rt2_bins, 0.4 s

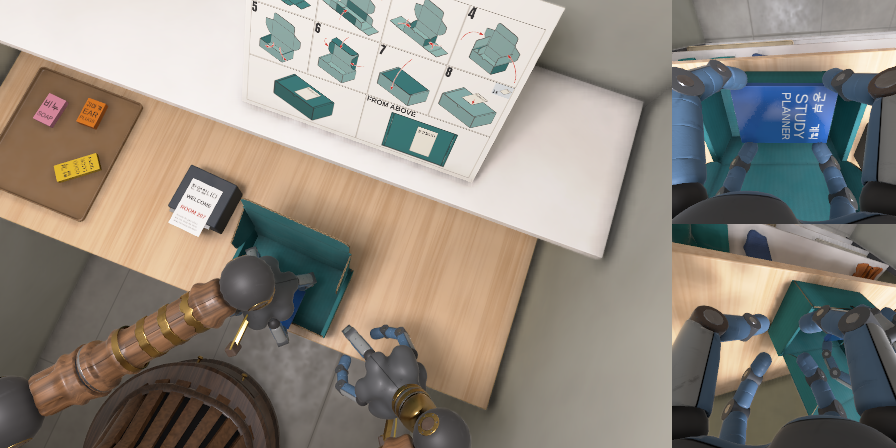R 530 -395 141, 27 49 -83, 40 73 56, 55, tips 0 -37 179, 38 0 178, 0 38 178, -37 0 179. L 559 -186 118, 0 1 -100, -66 75 1, 118, tips 0 71 179, 69 2 179, -1 -67 179, -69 1 179. Base. Camera 534 -343 1134, 21 8 -97, 35 -94 0

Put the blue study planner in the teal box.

0 128 128 128 128 128 128 182 128 128 128 128 128 128 128 128 128 128 128 128 159 120 104 128 128 128 120 128 128 128 128 128 128 128 128 128 128 128 128 128 128 128
